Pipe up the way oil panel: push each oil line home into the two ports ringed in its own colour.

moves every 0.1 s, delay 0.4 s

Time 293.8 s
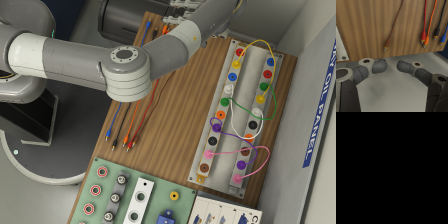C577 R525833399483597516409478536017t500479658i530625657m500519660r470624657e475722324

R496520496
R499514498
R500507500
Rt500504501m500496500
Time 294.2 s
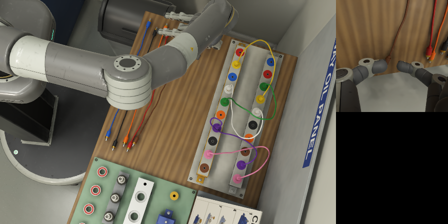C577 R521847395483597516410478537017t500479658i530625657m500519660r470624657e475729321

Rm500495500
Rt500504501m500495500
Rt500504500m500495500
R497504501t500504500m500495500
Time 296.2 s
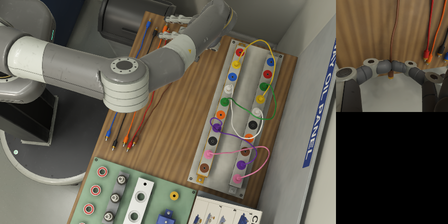C577 R523836390484598511408481533000t500487658i530613666m500507661r470613666e473720320

R519466466487489498500i500495503m500485490r500500499e496484508
R520466465488489498500t500509495i500494503
R520467464488488498500
R519466465487489498500
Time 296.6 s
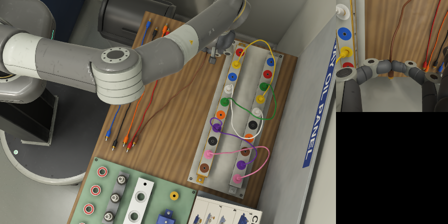C577 R532818373487599490402489518000t500487658i530605671m500507661r470604673e471710323

R518468468488489498500i500497501
R517470470489490498500i500497501
R512478476491493498500i500496501e497494500
R508485485494495499500
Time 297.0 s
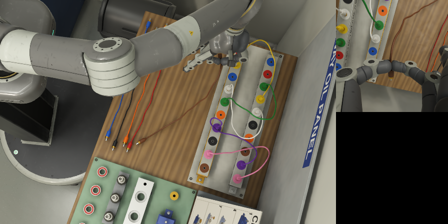C577 R541803357494595470400494503000t500487658i530599675m500507661r470601674e468703326

R504493493
Rt500507496i500499501m500489493r500506496
R500500500t500504498m500492496
hold
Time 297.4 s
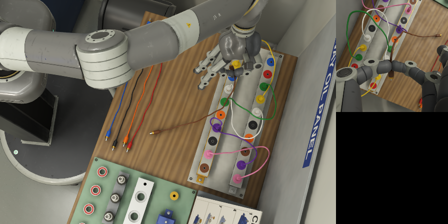C577 R546793346500591459400496492000t500487658i530595676m500507661r470601674e466700326

Rm500492495r500506496
hold
hold
R502503493497497499500
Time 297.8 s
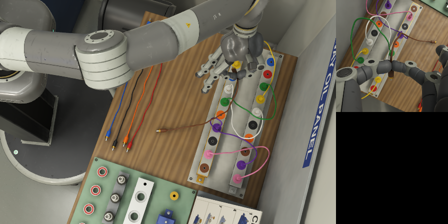C577 R547792345500591458401496491000t500487658i530594677m500507661r470602674e466700326

R505507484495494499500
R508510476493491498500
R511512469490489497500t500505497i500501500m500491494
R512514467489488497500t500506497m500490494e499509487
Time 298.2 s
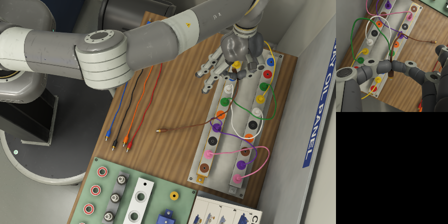C577 R548793343502589455401496488000t500487658i530594677m500507661r470602674e466700326

R512514466489487497500t500507496m500488493e499510484
R512514465489486497500t500508496m500487492e498508484
R512514464489487497500t500509495m500486491e497508484
R512516464489487497500i500500499m500484489e497510484
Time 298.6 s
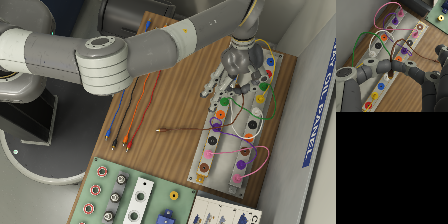C577 R552798331512583445404496474000t500487658i530595677m500507661r470602674e466703322

R512516464489487497500t500509494e497511483
R511518466489487497500e497513483
R510518467490487497500m500484490
R509520471491489497500
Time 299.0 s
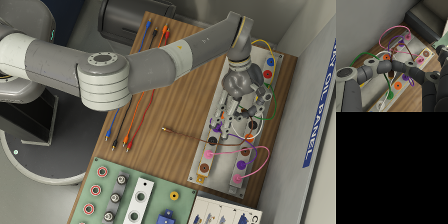C577 R559805313528570435412493454000t500487658i530594677m500507661r470602674e465707315

R508521474492491497500
R506523482494493498500
R504523488496495499500e502518492
R502523494498497499500e503519494
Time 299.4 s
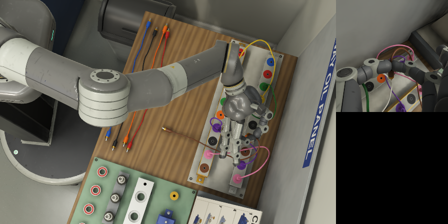C577 R563812301541561432420489442000t500487658i530595676m500507661r470602674e464713308

R500523497
R500520500t500507496i500499501m500488493
R500516501t500505497m500492495
R500509500
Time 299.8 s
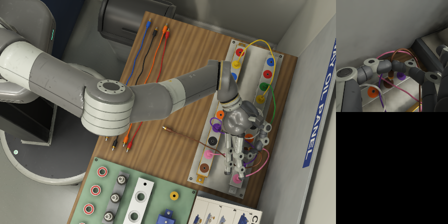C577 R565824295547555432424486436000t500487658i530595676m500507661r470602674e466721305

hold
hold
hold
R500501499
